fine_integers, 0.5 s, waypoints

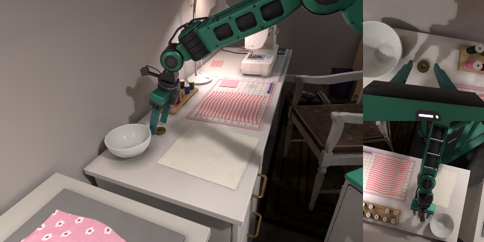R 794 590 791, 24 25 -94, 71 -70 0, 72. Camera 51 720 1241, 83 -25 -51, -33 -94 -8
79372,59046,79146,-27341,-11457,-4852,7202

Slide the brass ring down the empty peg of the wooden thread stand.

79407,59113,77739,-27334,-11463,-4862,7202
